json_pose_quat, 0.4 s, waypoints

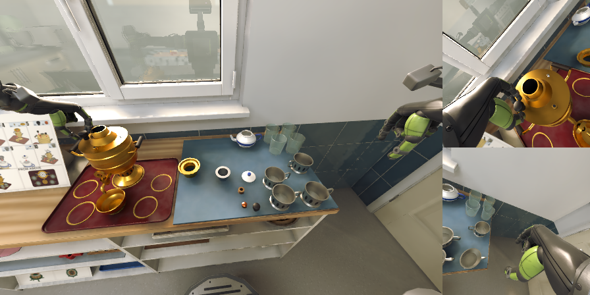R 341 -441 303, -1 -1 -100, 88 -48 0, 38, tips 15 10 124, 15 84 125, 6 43 74, -10 40 66, -22 39 60. L 551 409 245, 0 0 -100, -94 34 0, 25, tips 15 -26 124, 24 -65 125, 7 -66 125, -10 -43 57, -22 -42 52. Base. Head -6 42. Camera 104 -8 544, 74 -7 -67, -10 -100 0
{"right": {"position": [0.341, -0.441, 0.303], "rotation": [0.002, 0.861, 0.508, -0.005], "gripper": 0.038, "thumb": [0.015, 0.010, 0.124], "index": [0.015, 0.084, 0.125], "middle": [0.006, 0.043, 0.074], "ring": [-0.010, 0.040, 0.066], "little": [-0.022, 0.039, 0.060]}, "left": {"position": [0.551, 0.409, 0.245], "rotation": [0.001, 0.574, -0.819, -0.002], "gripper": 0.025, "thumb": [0.015, -0.026, 0.124], "index": [0.024, -0.065, 0.125], "middle": [0.007, -0.066, 0.125], "ring": [-0.010, -0.043, 0.057], "little": [-0.022, -0.042, 0.052]}, "base": [0.000, 0.000, 0.000], "head": [-0.099, 0.735]}

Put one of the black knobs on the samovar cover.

{"right": {"position": [0.340, -0.441, 0.303], "thumb": [0.015, 0.011, 0.124], "index": [0.015, 0.083, 0.125], "middle": [0.006, 0.043, 0.075], "little": [-0.021, 0.039, 0.060]}, "left": {"position": [0.551, 0.408, 0.245], "rotation": [0.001, 0.838, -0.545, -0.006], "gripper": 0.026, "thumb": [0.015, -0.025, 0.124], "index": [0.024, -0.066, 0.125], "middle": [0.007, -0.067, 0.125], "little": [-0.022, -0.042, 0.051]}}
